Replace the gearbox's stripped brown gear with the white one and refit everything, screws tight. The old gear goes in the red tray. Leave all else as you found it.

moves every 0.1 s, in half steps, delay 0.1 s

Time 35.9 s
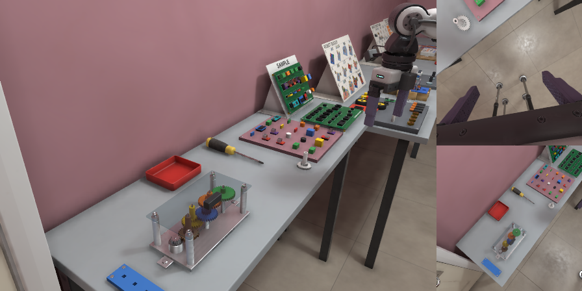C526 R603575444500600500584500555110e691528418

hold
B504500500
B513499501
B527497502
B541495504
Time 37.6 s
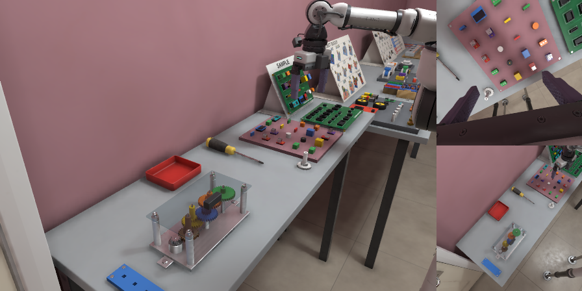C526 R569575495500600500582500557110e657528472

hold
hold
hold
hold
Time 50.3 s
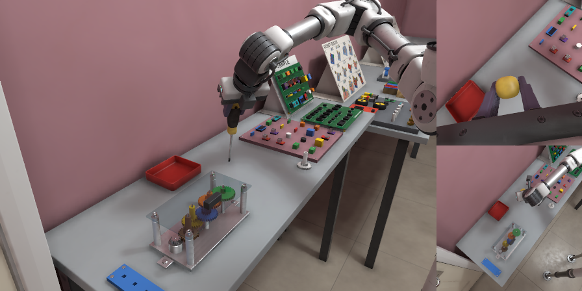C526 R511576458482581557595500531032e591518481

R500510500449500484500
R502510500451500486500
R500508498458500488500
R500508498469500491500
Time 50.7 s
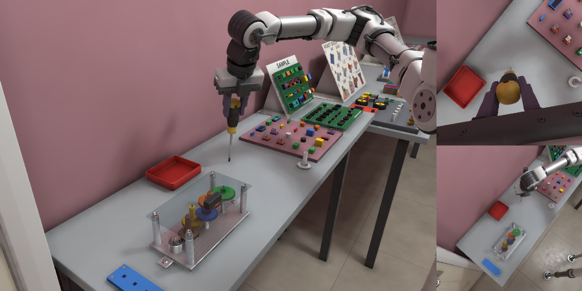C526 R511577458491596527595500531032e596526485

R500506498482500494500
R500506500491500498500
hold
hold
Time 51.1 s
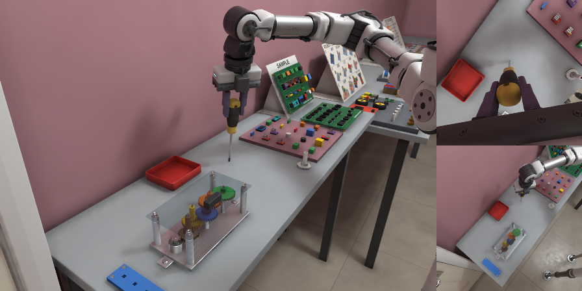C526 R511577458495598517595500531032e597529485

hold
hold
hold
R500506500500500500490
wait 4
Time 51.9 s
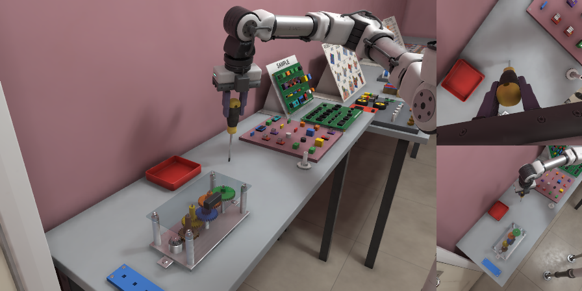C526 R511577458495598517595500531031e597529485

hold
R498486507493544504500
R495466512488586509500
R494444516486612510500
R494432516488612509500
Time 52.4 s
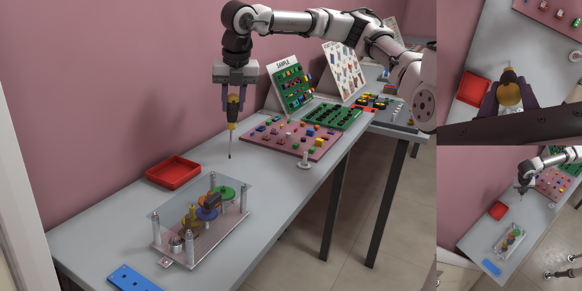C526 R510573459497599513600504494031e597528485

R494422516487614507500
R494416516488614503500
R494410510488614501500
R491414496490612501500
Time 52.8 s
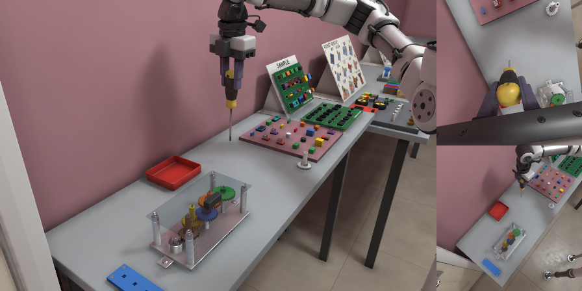C526 R509557462500600505566503425031e596518482

R486444460496612501500
R481476424500614500500
R480500404502612500500e468464473
R479504402500610500500e459494486
